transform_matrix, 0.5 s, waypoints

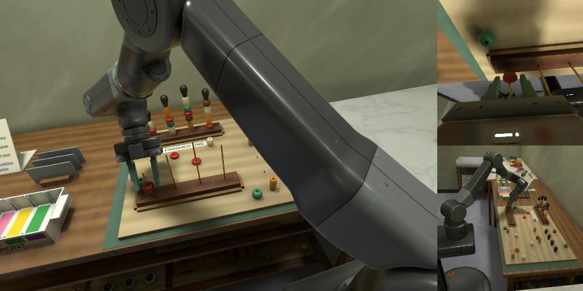R 497 348 82, -50 4 -87, -9 -100 0, 43. Base. Camera 16 243 533, 77 -16 -61, -27 -96 -9
matrix: 0.863 -0.093 -0.496 0.497 -0.081 -0.996 0.045 0.348 -0.498 0.002 -0.867 0.082; gripper: 0.043
base: 0.000 0.000 0.000

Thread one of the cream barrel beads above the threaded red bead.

matrix: 0.863 -0.094 -0.496 0.520 -0.082 -0.996 0.045 0.333 -0.498 0.002 -0.867 0.106
